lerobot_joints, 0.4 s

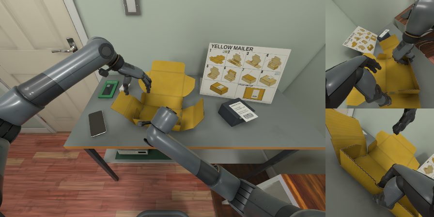R joints 20 13 -49 110 -10 -90 57, 517 5 29, 7 1 -100, 100 -4 7, 1, tips 17 22 123, 23 38 120, 6 42 121, -13 48 121. L joints 57 57 -41 101 95 -72 -25, 597 115 174, 1 1 -100, -27 96 1, 80, tips 17 2 124, 28 -95 125, 6 -95 124, -17 -95 121. Torso joints 620. Base. Head 0 47. Camera 130 0 554, 68 0 -73, 0 -100 0
{"right_j1.pos": 20.5, "right_j2.pos": 12.5, "right_j3.pos": -48.7, "right_j4.pos": 110.5, "right_j5.pos": -10.4, "right_j6.pos": -90.5, "right_j7.pos": 57.0, "right_grip.pos": 1, "right_thumb_x.pos": 17.1, "right_thumb_y.pos": 22.2, "right_thumb_z.pos": 122.9, "right_index_x.pos": 22.7, "right_index_y.pos": 37.6, "right_index_z.pos": 119.7, "right_middle_x.pos": 5.6, "right_middle_y.pos": 41.6, "right_middle_z.pos": 121.5, "right_ring_x.pos": -12.6, "right_ring_y.pos": 47.5, "right_ring_z.pos": 121.1, "left_j1.pos": 57.1, "left_j2.pos": 56.6, "left_j3.pos": -41.3, "left_j4.pos": 100.5, "left_j5.pos": 94.8, "left_j6.pos": -72.2, "left_j7.pos": -25.4, "left_grip.pos": 83, "left_thumb_x.pos": 16.8, "left_thumb_y.pos": 1.5, "left_thumb_z.pos": 123.5, "left_index_x.pos": 27.9, "left_index_y.pos": -94.5, "left_index_z.pos": 124.7, "left_middle_x.pos": 5.6, "left_middle_y.pos": -95.1, "left_middle_z.pos": 124.5, "left_ring_x.pos": -16.9, "left_ring_y.pos": -94.9, "left_ring_z.pos": 121.2, "t1.pos": 619.8, "forward.pos": 0.0, "left.pos": 0.0, "turn_left.pos": 0.0, "pan.pos": 0.0, "tilt.pos": 47.0}

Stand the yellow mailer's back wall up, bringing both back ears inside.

{"right_j1.pos": 20.8, "right_j2.pos": 14.2, "right_j3.pos": -47.8, "right_j4.pos": 111.2, "right_j5.pos": -6.5, "right_j6.pos": -87.1, "right_j7.pos": 52.5, "right_grip.pos": 0, "right_thumb_x.pos": 17.1, "right_thumb_y.pos": 30.2, "right_thumb_z.pos": 121.2, "right_index_x.pos": 22.7, "right_index_y.pos": 34.3, "right_index_z.pos": 118.5, "right_middle_x.pos": 5.6, "right_middle_y.pos": 41.6, "right_middle_z.pos": 121.5, "right_ring_x.pos": -13.0, "right_ring_y.pos": 47.4, "right_ring_z.pos": 121.1, "left_j1.pos": 57.2, "left_j2.pos": 56.6, "left_j3.pos": -41.3, "left_j4.pos": 100.5, "left_j5.pos": 94.8, "left_j6.pos": -72.2, "left_j7.pos": -25.4, "left_grip.pos": 83, "left_thumb_x.pos": 17.1, "left_thumb_y.pos": 1.4, "left_thumb_z.pos": 123.1, "left_index_x.pos": 27.5, "left_index_y.pos": -94.6, "left_index_z.pos": 124.6, "left_middle_x.pos": 5.6, "left_middle_y.pos": -94.7, "left_middle_z.pos": 124.0, "left_ring_x.pos": -16.7, "left_ring_y.pos": -95.1, "left_ring_z.pos": 121.2, "t1.pos": 619.8, "forward.pos": 0.0, "left.pos": 0.0, "turn_left.pos": 0.0, "pan.pos": 0.0, "tilt.pos": 47.0}
